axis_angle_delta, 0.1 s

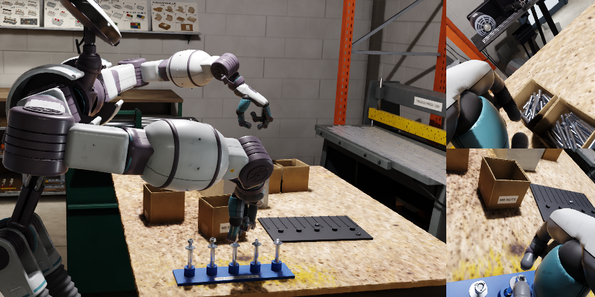R 538 -375 96, -17 -1 -99, 34 94 -7, 8, tips 24 38 133, 26 78 135, 9 54 92. L 616 423 222, 0 0 -100, -100 0 0, 8, tips 24 -38 133, 26 -79 136, 9 -54 93. Base. Camera 481 -1726 615, 1 98 -21, 100 0 4

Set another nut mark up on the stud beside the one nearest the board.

right position: 0.0 0.0 0.6; gripper: 0.9; thumb: 0.0 0.0 0.0; index: 0.0 0.0 0.0; middle: 0.0 0.0 0.0
left position: 0.0 0.0 0.0; gripper: 0.8; thumb: 0.0 0.0 0.0; index: 0.0 0.0 0.0; middle: 0.0 0.0 0.0
base: 0.0 0.0 0.0
